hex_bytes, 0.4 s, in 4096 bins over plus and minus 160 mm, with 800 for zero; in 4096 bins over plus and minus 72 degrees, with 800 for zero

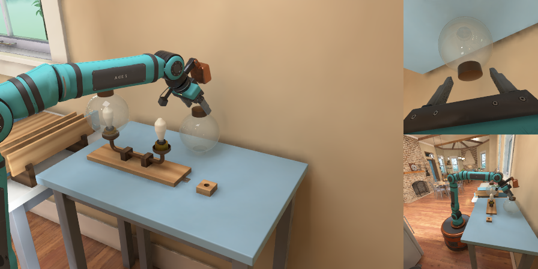R -18 512 1252, 41 80 43, -72 0 69, 85. Base. Camera 698, 0 44 90, 100 1 0

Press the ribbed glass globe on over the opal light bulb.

8207F58658008008003B4800800800
